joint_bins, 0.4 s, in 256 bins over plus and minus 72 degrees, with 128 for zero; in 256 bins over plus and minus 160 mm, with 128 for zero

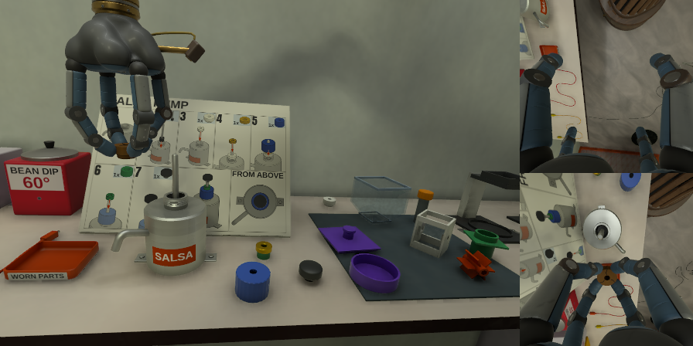R joints 1 88 -103 91 89 -78 -19, 571 196 976, -1 -1 -100, -32 95 0, 29, tips 0 -23 178, 25 0 178, 0 26 178, -24 0 178. L joints -69 -64 101 145 82 -113 53, 339 481 1086, 8 -3 -100, -91 -40 -6, 195, tips 0 110 179, 110 0 179, 0 -110 179, -110 0 179. Torso joints 396. Base. Camera 103 217 1062, 83 -48 -28, -48 -87 7

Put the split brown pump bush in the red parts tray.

107 120 128 95 128 131 117 19 128 128 128 128 128 128 128 128 128 128 128 128 128 128 127 128 127 128 128 255 128 128 128 128 128 128 128 128 128 128 128 128 131 128 128 128
